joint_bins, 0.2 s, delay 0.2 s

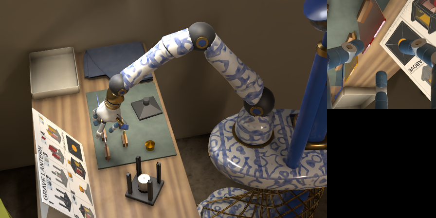R joints 17 35 22 95 -25 34 5, 636 -16 987, 33 -2 -94, 92 21 32, 53, tips 0 -35 147, 30 18 147, -30 17 147. Torso joints 576. Base. Camera 426 1212 2384, -1 -69 -73, -100 3 -1

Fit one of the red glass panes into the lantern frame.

125 138 129 110 131 152 124 73 128 130 128 127 128 128 130 127 128 128 128 128 128
